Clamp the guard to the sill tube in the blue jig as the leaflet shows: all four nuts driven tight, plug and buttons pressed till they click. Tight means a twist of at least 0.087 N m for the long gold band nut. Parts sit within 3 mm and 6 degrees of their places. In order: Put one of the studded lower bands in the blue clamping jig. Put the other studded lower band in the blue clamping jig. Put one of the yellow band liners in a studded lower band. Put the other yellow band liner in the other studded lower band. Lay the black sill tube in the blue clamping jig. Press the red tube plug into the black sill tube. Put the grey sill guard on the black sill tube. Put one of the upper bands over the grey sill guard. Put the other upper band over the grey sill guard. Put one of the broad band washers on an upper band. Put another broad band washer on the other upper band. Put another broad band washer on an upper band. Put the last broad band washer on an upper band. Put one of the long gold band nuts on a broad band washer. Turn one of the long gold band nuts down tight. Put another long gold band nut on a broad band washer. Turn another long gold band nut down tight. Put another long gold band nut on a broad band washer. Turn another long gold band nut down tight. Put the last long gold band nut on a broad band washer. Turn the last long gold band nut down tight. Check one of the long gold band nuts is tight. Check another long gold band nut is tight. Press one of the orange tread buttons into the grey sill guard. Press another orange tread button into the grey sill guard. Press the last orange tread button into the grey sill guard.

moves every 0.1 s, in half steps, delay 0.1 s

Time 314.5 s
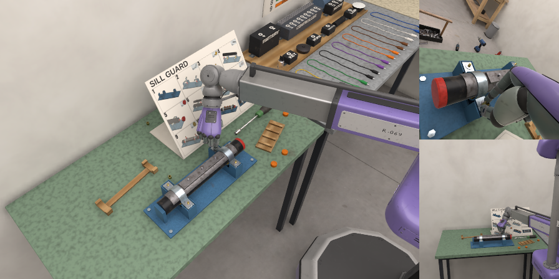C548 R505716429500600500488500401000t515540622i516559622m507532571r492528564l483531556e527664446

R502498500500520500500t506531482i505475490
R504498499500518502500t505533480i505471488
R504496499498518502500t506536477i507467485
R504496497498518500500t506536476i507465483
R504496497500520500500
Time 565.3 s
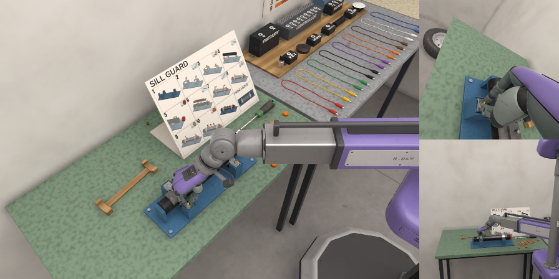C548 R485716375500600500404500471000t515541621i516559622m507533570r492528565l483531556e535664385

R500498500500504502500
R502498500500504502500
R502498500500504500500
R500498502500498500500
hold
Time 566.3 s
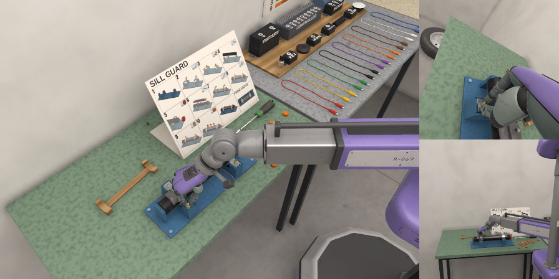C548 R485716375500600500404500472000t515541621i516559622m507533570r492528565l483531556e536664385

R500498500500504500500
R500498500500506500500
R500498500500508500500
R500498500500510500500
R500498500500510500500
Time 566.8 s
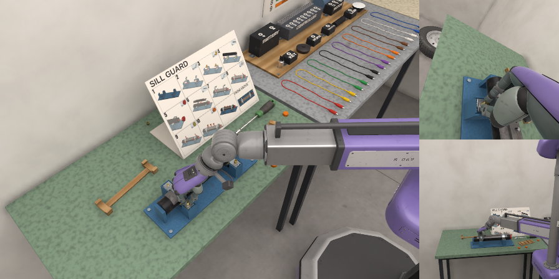C548 R485716375500600500403500476000t515541621i516559622m507533570r492528565l483531556e536664384

R500498500500510500500
R500498500500510500500t511538474i506470486
R500498502500508500500
R500498502500508500500
R500498500500510500500
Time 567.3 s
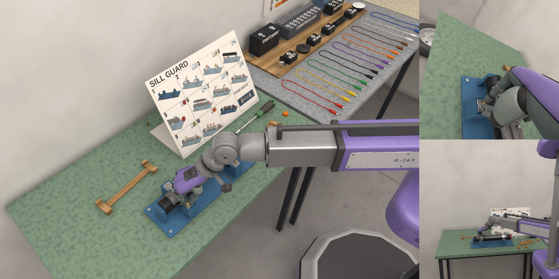C548 R485716375500600500401500483000t515541621i516559622m507533570r492528565l483531556e537664382

R500498500500510502500
R500498500500510502500
R500498500500510500500
R500498500500510500500
R500498500500508500500
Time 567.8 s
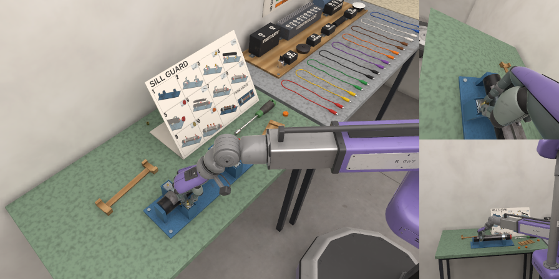C548 R485716375500600500400500491000t515541621i517559622m507533570r492528565l483531556e537664381

R500498500500508500500
R500498500500508500500
hold
R500498502500504500500
R500498502
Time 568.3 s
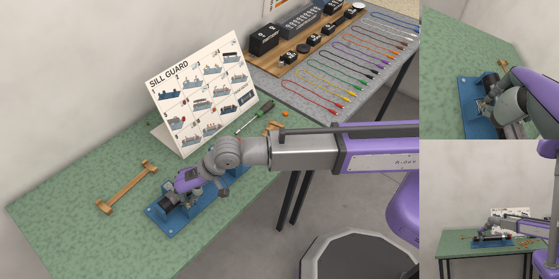C548 R485716375500600500400500496000t514541621i517559622m507533570r492528565l483531556e538664379

R500498502500504500500
R502498502500500500500
hold
hold
hold
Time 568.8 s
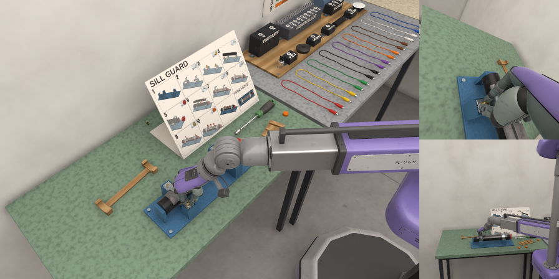C548 R485716375500600500400500496000t515541621i517560622m507533570r492528565l483531556e538664379

Rt512537474
hold
R500498500500502500500
R500498500500506500500
R500498500500508502500
R500498502500510502500
R500498502500510500500
R502498502500500500500
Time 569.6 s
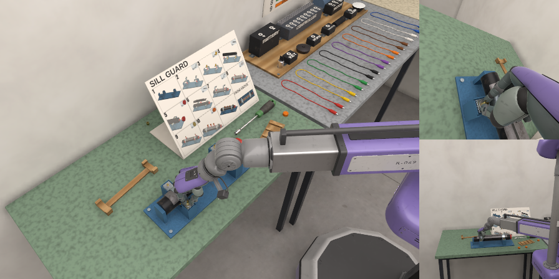C548 R485716375500600500400500501000t515541621i517560622m507533570r492528565l483531556e538664378

R502498500
hold
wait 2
R500498500500504500500
R498498500500506500500
hold
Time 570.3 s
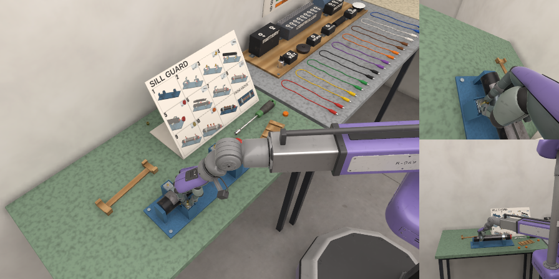C548 R485716375500600500400500501000t515542621i517560622m507533570r492528565l483531556e538664378

hold
hold
Rt507521490i502484495r500500499
R498496500t499500500i501500500r500500499
Rt500499500i500501500r499500500
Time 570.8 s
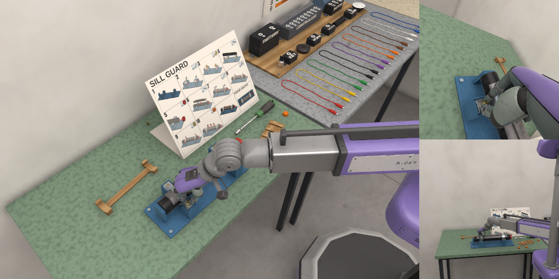C548 R485716375500600500400500502000t515541621i516560622m507533570r492528565l483531556e538664378

R500498502r499500500
Rt501501499i499501500r500500499
R502498502t501501499i500502500r500500499
Rt501500499i500503500
R502496500t501500499i500502500
Ri500501500
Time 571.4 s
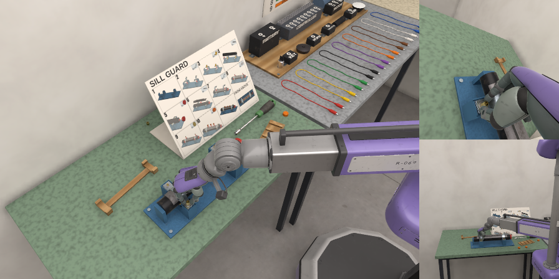C548 R484715375500600500400500503000t515537622i517563622m507533570r492528565l483531556e538664378

Ri500498500
hold
R502492502i500497500
R502480502i500497500
R502466502
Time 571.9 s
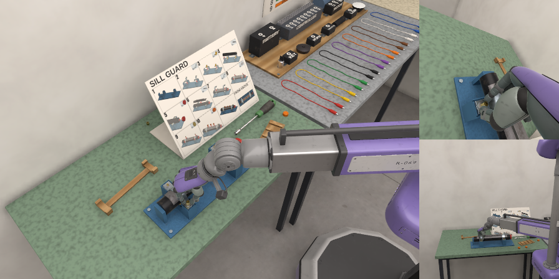C548 R484715375500600500400500503000t515537621i517562622m507533570r492528565l483531556e538663378

R502452500i500497500
R502454500t500498500i500501500m500501507r500500503l500499504
R502472500t500494501i499503501m500501511r500502509l499500508
R502490502t500493501i499504501m499502511l499500507
Ri499503501m499503510r499501505l499502509
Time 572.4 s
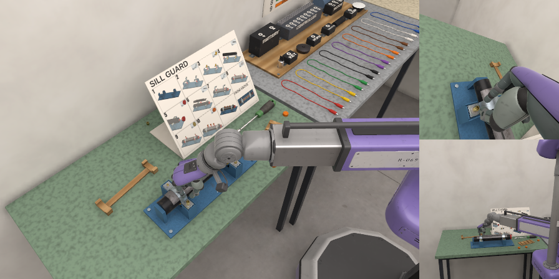C548 R485707375500600500400500503000t515534621i516561622m507533578r492529571l483530561e538656378

Ri500502500r499502505l500502507
Ri500502500m500502504l500502506
Rm500501502l500501502
R503492516500504500500t500498500i500502500r500500501l500501502
R503484544504512497500m500500501
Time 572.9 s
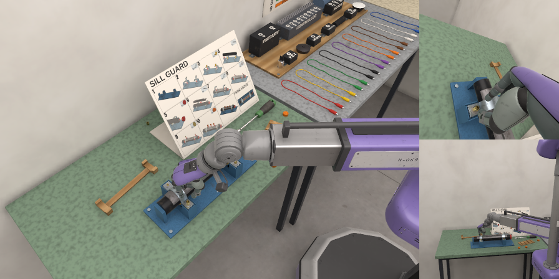C548 R485707375500600500400500503005t515530622i516564623m506536586r491531578l482532569e538656378

R504478574505522495500
R506480598509528494500
R506484610512532496500
R508490618512532496500
R506496619512534496500
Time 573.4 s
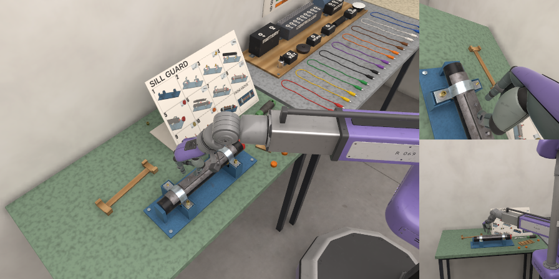C548 R485703396504600506403502523007t515529622i516566623m506536587r491531578l482532570e537653387

R506504619513534496500
R507510614513534496500
R507518612514534498500
R507522600512530498500
R506524586512524498500
